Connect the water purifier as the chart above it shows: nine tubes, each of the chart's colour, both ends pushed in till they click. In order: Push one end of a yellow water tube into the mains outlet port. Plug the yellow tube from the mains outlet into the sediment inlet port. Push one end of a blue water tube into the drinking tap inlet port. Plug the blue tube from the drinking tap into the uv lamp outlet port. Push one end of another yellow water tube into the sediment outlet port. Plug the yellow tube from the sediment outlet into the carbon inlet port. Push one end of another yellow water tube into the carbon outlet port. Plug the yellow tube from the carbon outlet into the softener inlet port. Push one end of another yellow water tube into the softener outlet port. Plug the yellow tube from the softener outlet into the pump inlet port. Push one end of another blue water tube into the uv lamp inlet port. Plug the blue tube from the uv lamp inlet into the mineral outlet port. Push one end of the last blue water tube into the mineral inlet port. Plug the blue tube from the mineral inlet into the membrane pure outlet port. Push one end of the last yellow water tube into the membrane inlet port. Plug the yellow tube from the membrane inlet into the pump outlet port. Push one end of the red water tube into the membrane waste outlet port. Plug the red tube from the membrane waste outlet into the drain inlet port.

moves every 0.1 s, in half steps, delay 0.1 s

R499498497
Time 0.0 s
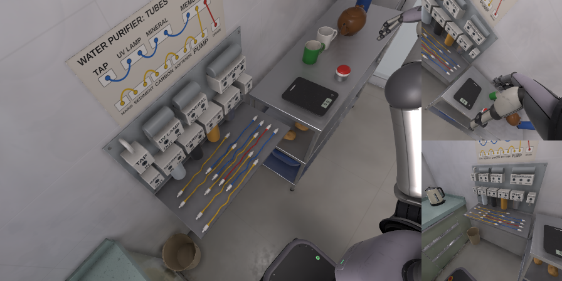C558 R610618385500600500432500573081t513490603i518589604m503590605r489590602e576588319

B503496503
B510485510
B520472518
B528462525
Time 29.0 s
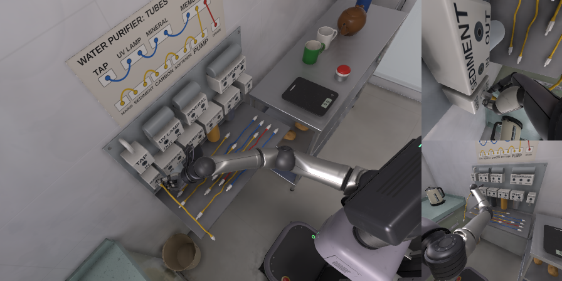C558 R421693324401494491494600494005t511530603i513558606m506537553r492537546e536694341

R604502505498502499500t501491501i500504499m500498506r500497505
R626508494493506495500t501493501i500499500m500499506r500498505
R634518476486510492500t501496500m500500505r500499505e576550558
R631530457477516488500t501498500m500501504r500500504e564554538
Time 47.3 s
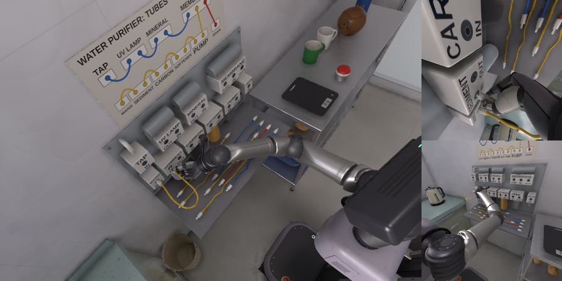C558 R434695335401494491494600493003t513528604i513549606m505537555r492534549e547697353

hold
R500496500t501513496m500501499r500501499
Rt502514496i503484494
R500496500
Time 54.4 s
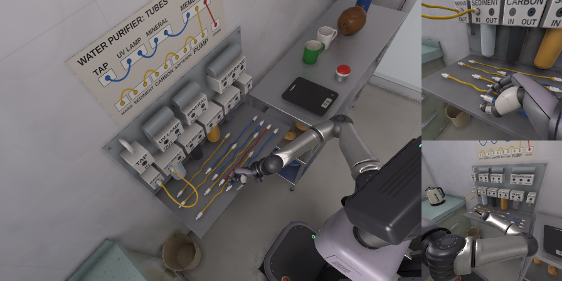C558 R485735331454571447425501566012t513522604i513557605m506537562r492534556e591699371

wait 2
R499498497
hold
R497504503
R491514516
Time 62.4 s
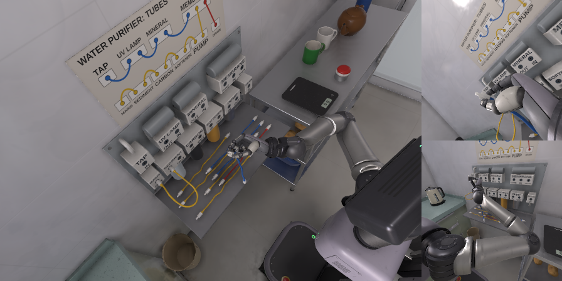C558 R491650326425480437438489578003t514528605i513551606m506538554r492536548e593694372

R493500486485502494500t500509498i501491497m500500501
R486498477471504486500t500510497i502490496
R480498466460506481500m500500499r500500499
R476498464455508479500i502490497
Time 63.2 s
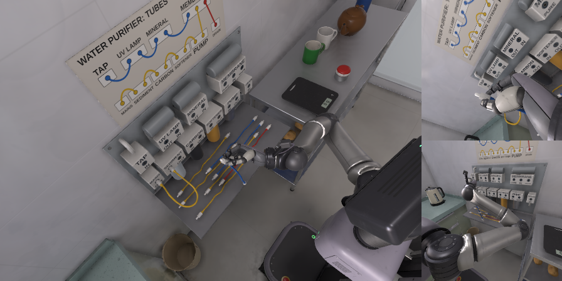C558 R485649318417473451445530578003t513529605i514551606m506538553r492536547e575691370

R474496463454508476500
R470498464455508479500
R464502467455508479500
R456506471455508479500t503510497
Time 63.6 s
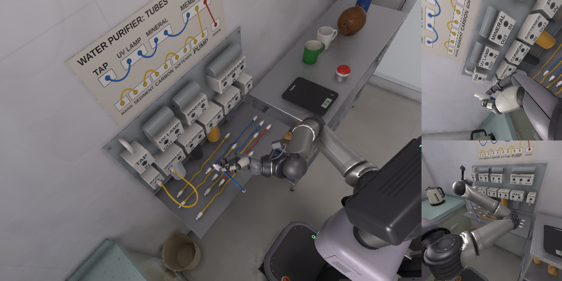C558 R480649313412473462453556569003t512529605i514551606m506538553r492536547e561689365

R445510475453508478500
R435512479453508478500
R427516483453508478500
R422518485454508476500
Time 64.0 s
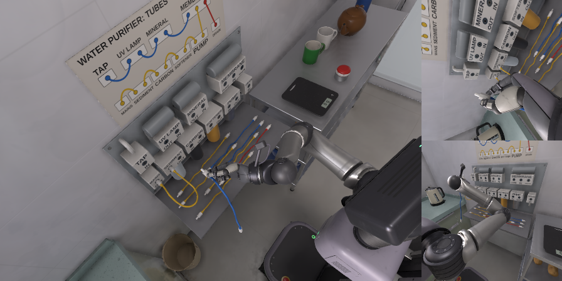C558 R470651310407475473464577553003t514529605i514551606m506538553r492536547e550687358

R421520487454508476500e443502450
R418518488455506479500e444504446
R416520493455506479500e455500453
R415520501455508479500e464484461
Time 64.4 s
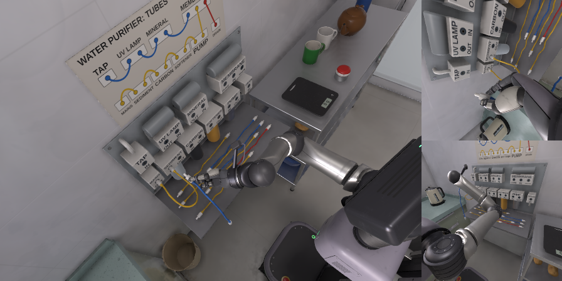C558 R457654309403482482477592532003t514529605i514551606m506538553r492536547e541687349

R413520511455508479500i501489496e472470469
R414520520456508480500t502513496i501487495
R415518532460506481500t502515495i502485494
R419516538464506483500t503517494i503484494
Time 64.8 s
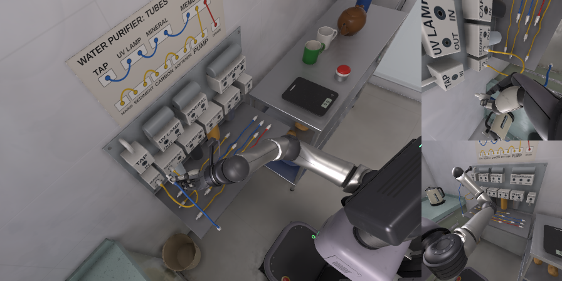C558 R442658312401491490490599509003t514529605i513550605m506538553r492536547e537683344

R430512538469504487500t503519493i503482493e487456479
R440508534476504490500t503520492i504480492e494452484
R454502533482504492500e495456485
R463500532487502495500e494464484
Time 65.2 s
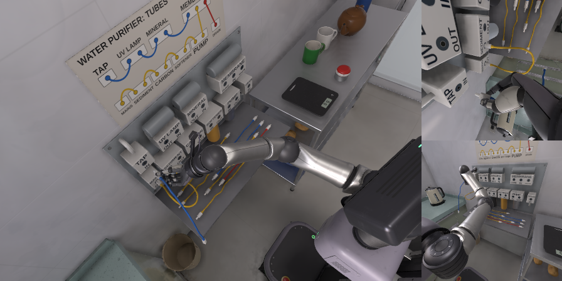C558 R431660318400497493497600493002t514529604i513550606m506538553r492536547e534676340

R476498522493502497500t502514495i503485494e495478487
Rt501508498i502490497e498482495
hold
Rt500509497
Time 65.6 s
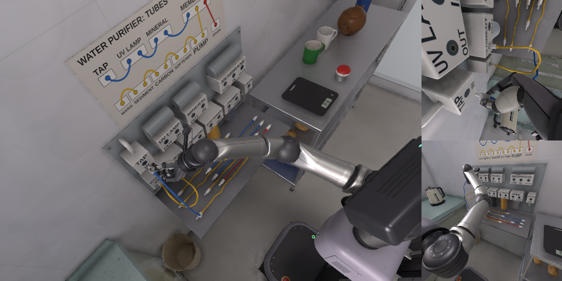C558 R428660321400498494499599490003t514528605i513551606m506538553r492536547e534673338

Rt500510497i502489497
hold
hold
hold
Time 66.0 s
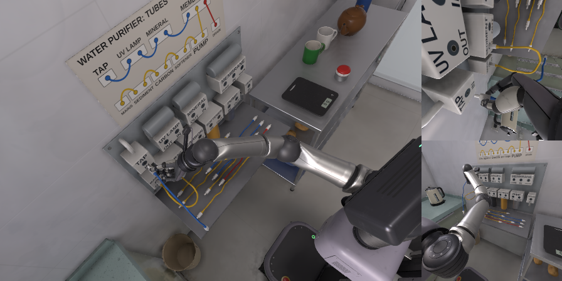C558 R428660321400498494498599490003t512529605i514551606m506538553r492536547e534673339

R503498499
hold
hold
hold
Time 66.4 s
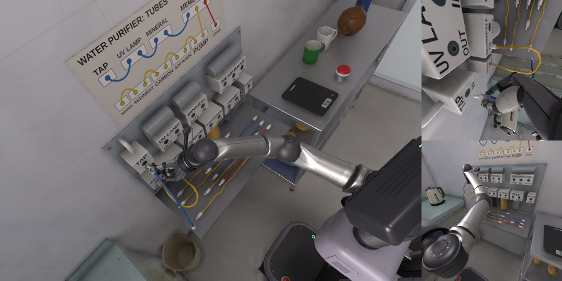C558 R428660321400498494498599490003t512529604i514551606m506538553r492536547e534673339

hold
hold
hold
hold
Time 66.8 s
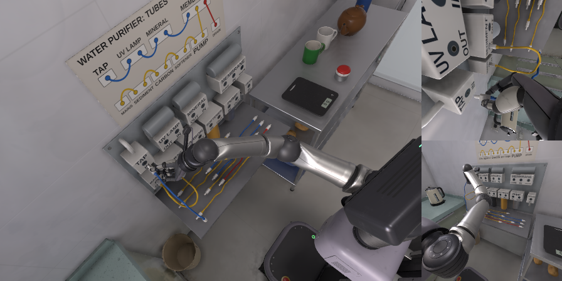C558 R428660321400498494498599490003t512529604i514551606m506538553r492536547e534673339

hold
hold
hold
hold
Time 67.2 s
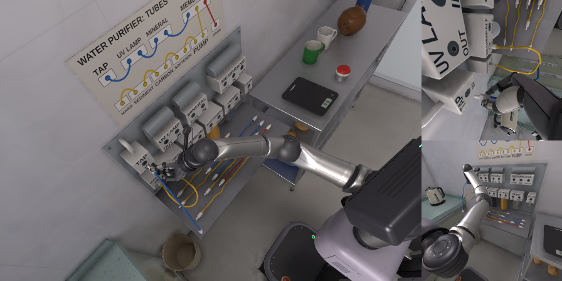C558 R428660321400498494498599490003t511529604i514551606m506538553r492536547e534673339

hold
hold
hold
hold
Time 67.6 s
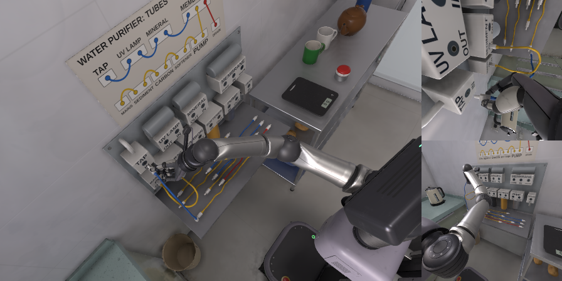C558 R428660321400498494498599490003t511529604i514551606m506538553r492536547e534673339

hold
hold
hold
R493502506
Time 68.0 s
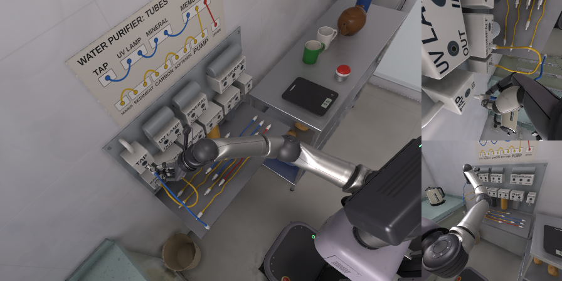C558 R428660321400498494498599490003t511529604i514551606m506538553r492536547e534673339

R486504514
R482504518
R482500518
R488494514501500503500e497488492
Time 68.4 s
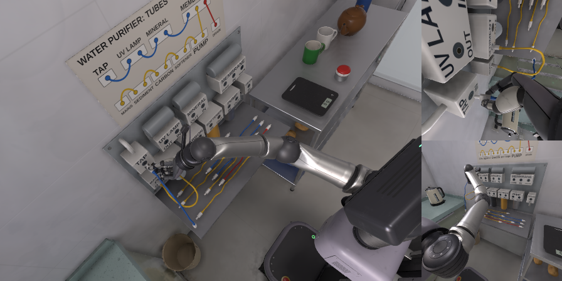C558 R425661323400498494499599490003t511529604i514551606m506538553r492536547e533672337

R492490508502500505500e502484501
R497490503506500507500
R498488504506500507500t502511496i501487495
Rt502513496i501485494
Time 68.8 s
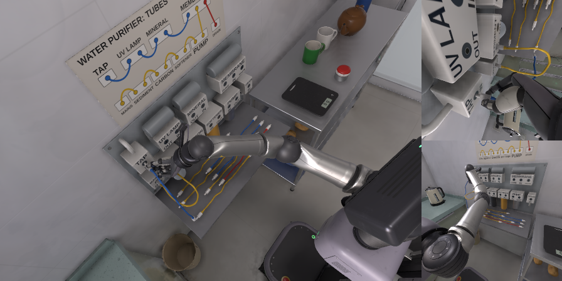C558 R424660324400495494496600492002t512530604i514551606m506538553r492536547e534671337

Rt502515495i502482493
R499496502501502503500t502516494i503480492
Rt503518493i504479491
Rt503520492i505477490
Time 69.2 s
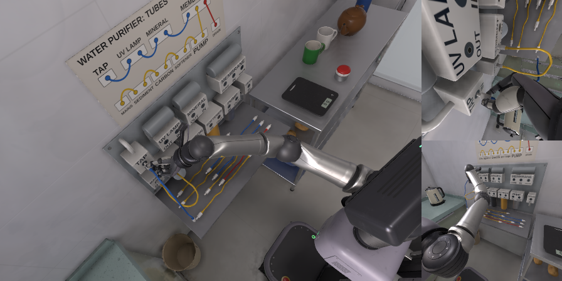C558 R424659324400494494495600493002t512530604i513551606m506538553r492536547e534671337

R501496503
hold
hold
hold
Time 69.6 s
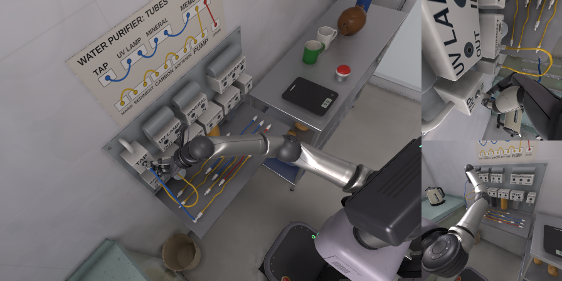C558 R424659324400494494494600493001t512531604i513551606m506538553r492536547e534671338

hold
hold
hold
hold
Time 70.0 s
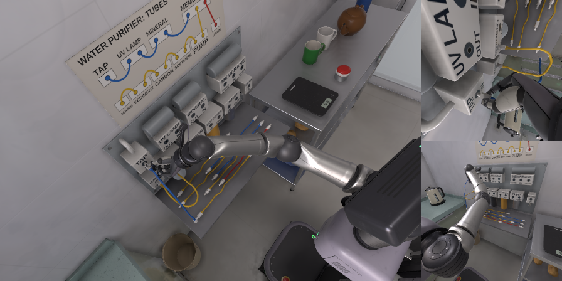C558 R424659324400494494494600493001t513531604i513551606m506538553r492536547e534671338

hold
hold
hold
hold
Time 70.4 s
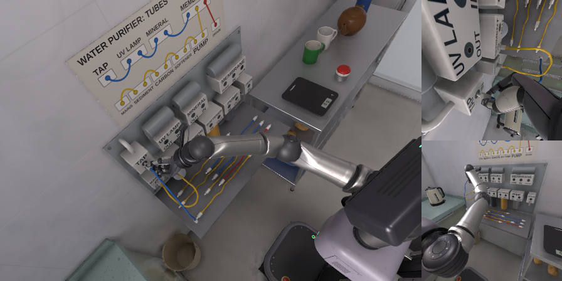C558 R424659324400494494494600493001t513531604i513551606m506538553r492536547e534671338

hold
hold
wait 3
R496494505t503528486i506469484
R492492510t504533482i508464479
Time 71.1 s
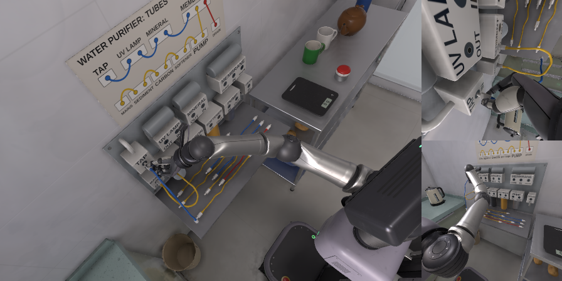C558 R424659324400494494495600493001t513531604i513551606m506538553r492536547e534671338

R488492514t504533481i508464478
R486492518
R486492518t505532482
R483492519
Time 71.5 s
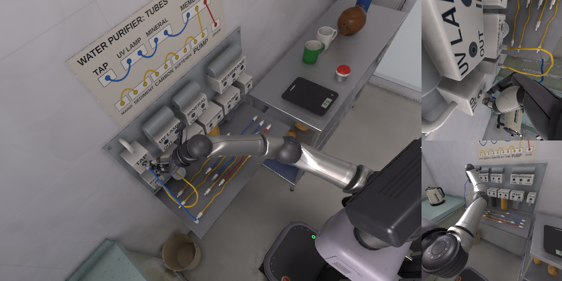C558 R423659325400495494495600493000t511533603i513553606m506538553r492536547e533669335

R483492521t505530483
R483492519
R484492517
hold
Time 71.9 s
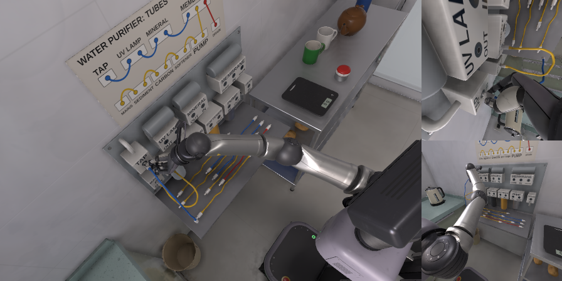C558 R422658326400495494495600493000t508537602i512557607m506538553r492536547e532668334

R494498508
R502502501
R505504498
R506504496
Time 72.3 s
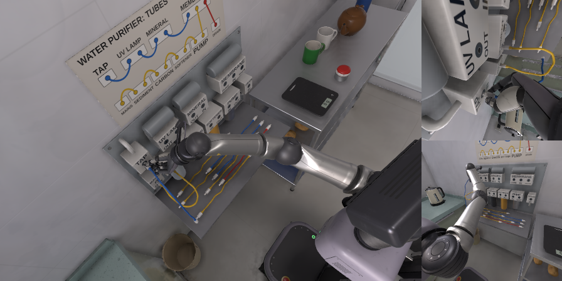C558 R423658326400494494495600493000t509537602i512557607m506538553r492536547e533669335

hold
hold
hold
hold
Rt507524486i508462480
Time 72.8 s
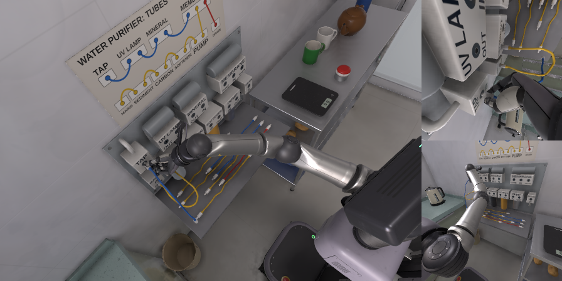C558 R423658326400494495494600493000t510536602i513555607m506538553r492536547e533669336

Rt505510495i504477491m500499503r500499503
R501498498t503492501i501495498m499500505r500498506
Rt502487502i499503499m499500505r500498506
Rt502487502i498504499m500500505r500499505
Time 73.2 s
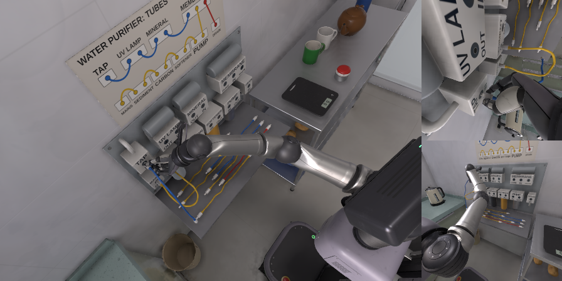C558 R423659326400494495494600493005t512528603i514555606m505537557r492534552e533669336

Ri498504499m500501503r500500503
Rt501497500i499503499m500500502r500500502
Ri500501500m500500502
R501498498t500501500i500499501
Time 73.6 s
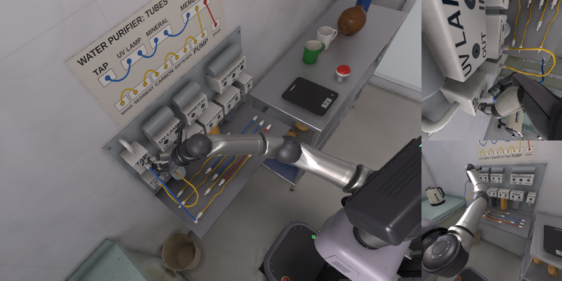C558 R423658326400494495494600493015t513521605i512559605m505537561r492533555e533669336

hold
Ri500499500m500500501
hold
hold
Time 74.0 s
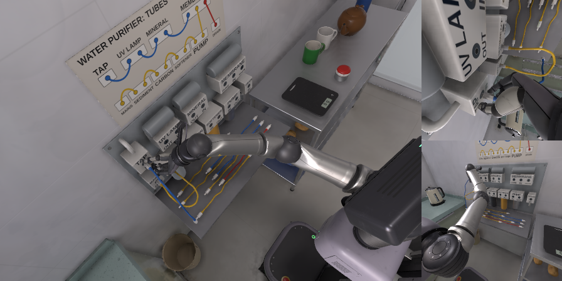C558 R423658326400494495494600493014t513521605i512558605m505537562r492533556e533669336

hold
R507504494500496500500
R510508491500492500500
R509508493
hold
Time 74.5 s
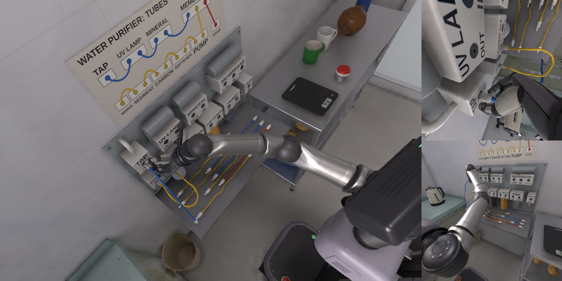C558 R424659325401494492494600493014t513521605i512558605m505537562r492533556e534671338

hold
hold
hold
hold
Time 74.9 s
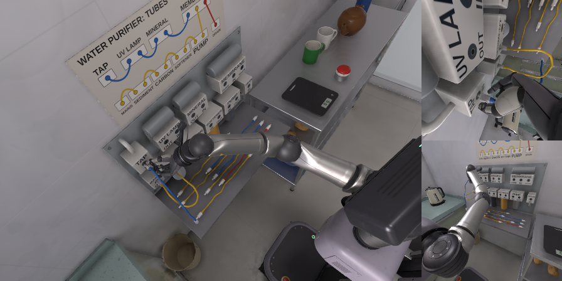C558 R424660325401494491495600493014t513521605i512558605m505537562r492533556e534671338

hold
hold
Rt500505500i501495500
hold
Rt500505500i500495500
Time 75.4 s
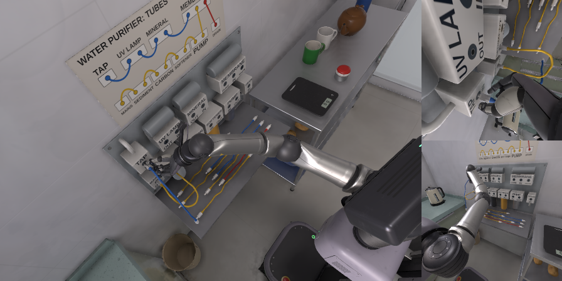C558 R424660325401494491495600493011t513523605i513556605m505537562r492533556e534671338

Rt500505500i500495500
Rt500505500i500495500
Rt500505500i500498500
Rt500503499i501496499
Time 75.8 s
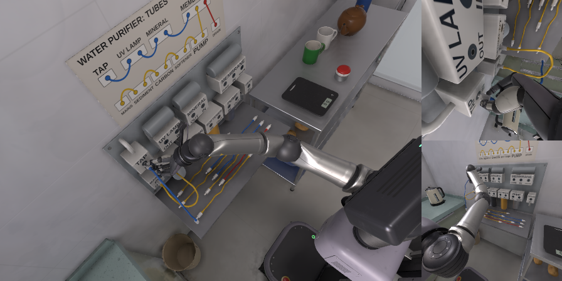C558 R424660325401494491495600493004t513528605i513552606m505537562r492533556e534671338

Rt500508497i501490497m500500499r500501498
Rt501513495i502485495m500500497r500500497
Rt501514495i502485494
Rt501515495i503484494m500500497r500500498
Rm500500497r500500498
Rr500500498
Rm500500497r500500498
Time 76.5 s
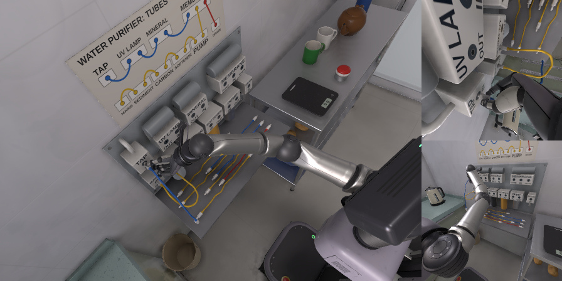C558 R424660325401494491495600493002t513529605i514550606m506537556r492534550e534671338

Rt501510497i501489497r500500498
Rt500507498i500493498m500500498r500500498
Rm500500498r500501498
hold
R498498499
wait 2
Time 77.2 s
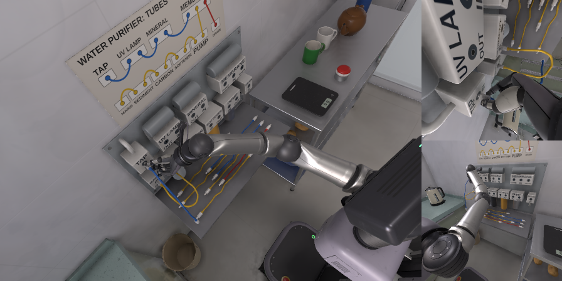C558 R424660325401494491495600493003t513529605i513551606m506537554r492535548e534671338

hold
R498496499t501508498i502490497r500501500
R495496502t502513495i503485494m500500501
R491494505t503522491i505477490
R487494510t504529485i506470483m499500500
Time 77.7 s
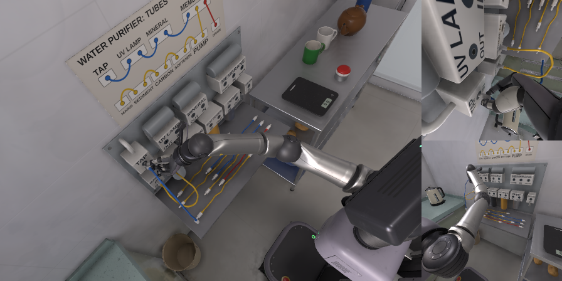C558 R424659325401494491495600493001t513530604i513551606m506537555r492536548e534670337

R486494514t505531484i507467481m500500499r500500499
R483494515t506532482i508465479
R480494516t506531483i508465479m500500499
R480494518t506531482
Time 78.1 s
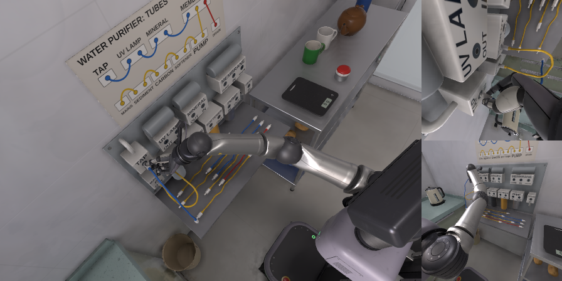C558 R423659326401495490495600492000t511533603i513552606m506537554r492536547e533669335

R482494516
R484496513
R491498507501502503500
R498504499t507527484m500501499r499501500e509498515
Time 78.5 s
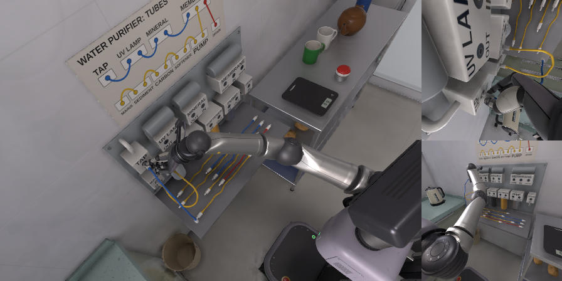C558 R423658326401495490495600493000t509535602i512555606m505537553r492536547e533669334

R502506496
R504506495
hold
R502502496
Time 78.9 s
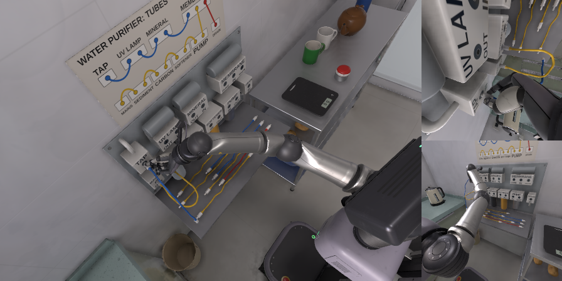C558 R423659326401494491494600493000t510534603i513553606m505538552r491537547e534669337

Rt507530483i508464480
hold
Rt506525487i506471486r500500499
Rt505518492i504479491m500500499
Rt502510497i502489497
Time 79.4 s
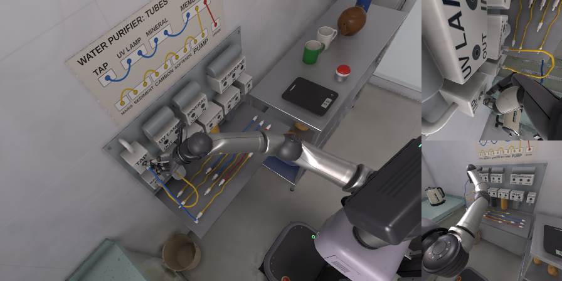C558 R423659326401494491494600493000t510532603i513552606m505538552r491537547e534669337

R501498498t500501500i500499500m500500501r500500501
Rt500499500i500501500m500500501r500500501
Rt500498499i500502499
Rt500497499i500503499
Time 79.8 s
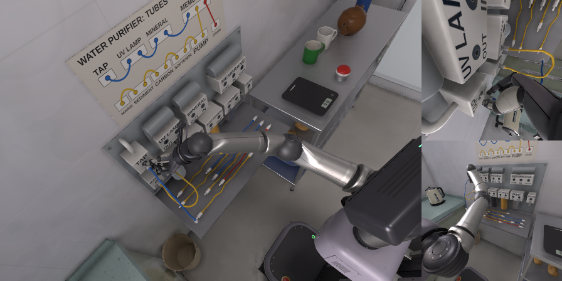C558 R423659326401494491494600493004t510530603i513555606m505538553r491537547e534669338

Rt501492500i500506499m500500502r500499502
R503498499t502491501i500504500m500499505r500499504
Rt502494501i500501500m500500505r500499504
Rt501497501m500500505r500499504
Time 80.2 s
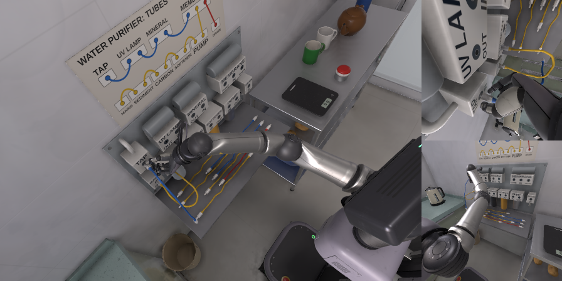C558 R423659326401494491494600493014t512522604i513559605m505537557r491535551e534669338

Rt501499501r501499504
hold
Rm500500502r500499502
hold
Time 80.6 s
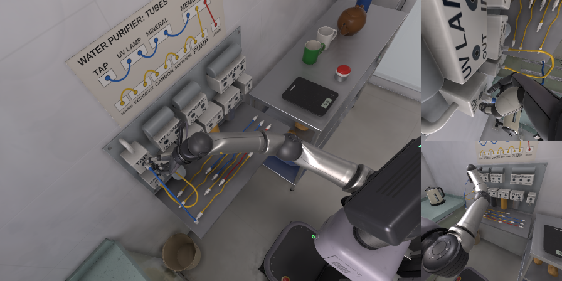C558 R423659326401494491494600493015t512521605i513558605m505538560r492534555e534669338

hold
Rr500500501
Rm500499501
hold
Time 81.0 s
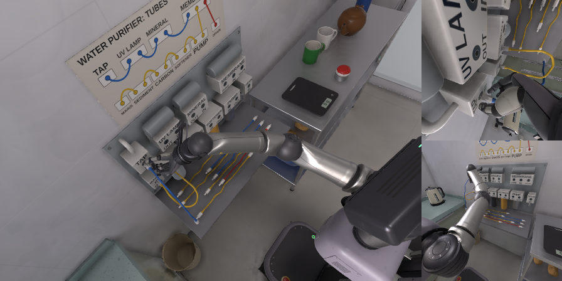C558 R423659326401494491494600493014t513521605i513558605m505537561r491534556e534669338

hold
Rm500500501
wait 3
R503500493
R505502489
R506502490
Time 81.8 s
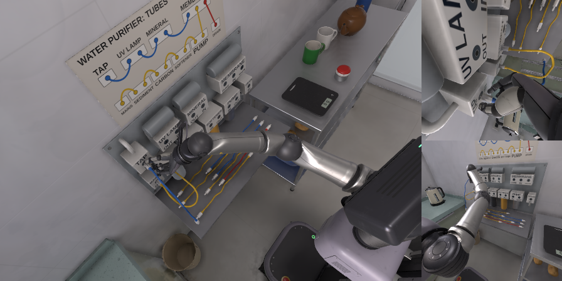C558 R423659326401494491494600493014t513521605i513558605m505537562r491534556e535669338

hold
hold
hold
hold
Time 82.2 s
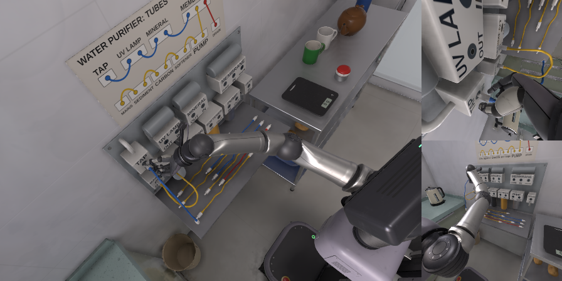C558 R424660325401494491494600493014t513521605i513558605m505537562r491534556e535669338

hold
Rt500506500i500495500
hold
Ri500495500
Rt500505500i500495500
Rt500505500i500495500
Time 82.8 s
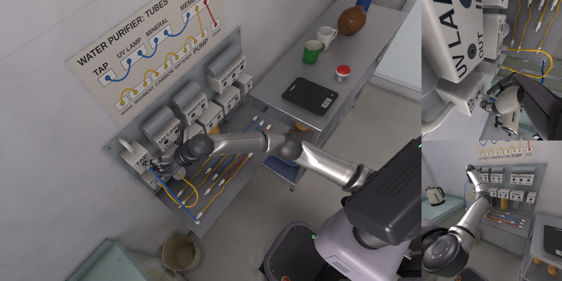C558 R424660325401494491494600493006t513527605i513553606m505537562r491534556e535669339

Rt500505500i500499500
Rt500503499i501496499
Rt501508497i502490497m500500498r500500498
Rt501512495i502485495m500500497
Rt501514495i502484494r500500497
Rt501514495m500500497
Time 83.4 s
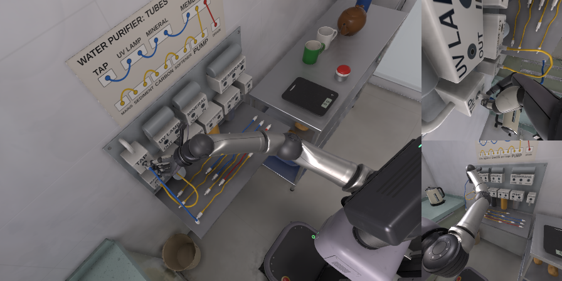C558 R424660325401494491494600493002t513530604i513551605m506537559r491534553e535669339

Rr500500498
Rm500500497r500500498
Rr500500498
hold
Rm500500498r500500498
hold
R501498498
R498498499m500500498r500501498
hold
